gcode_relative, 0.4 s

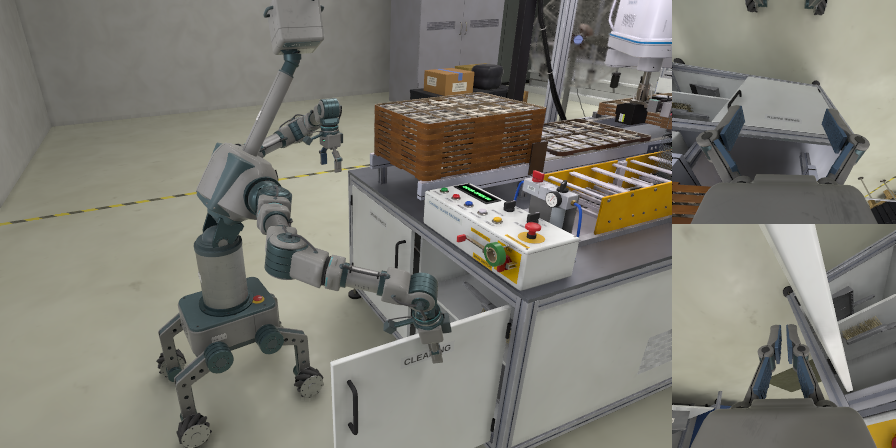R 312 -784 218, 29 3 -96, 53 83 19, 6. L 453 -6 453, 0 0 -100, 0 100 0, 96. Base. Camera -318 -1448 1000, 43 79 -43, 87 -49 -3

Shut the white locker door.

T1 G91 G1 X9.3 Y61.5 Z-0.4 A-2.7 B-2.4 C9.2 S7.5
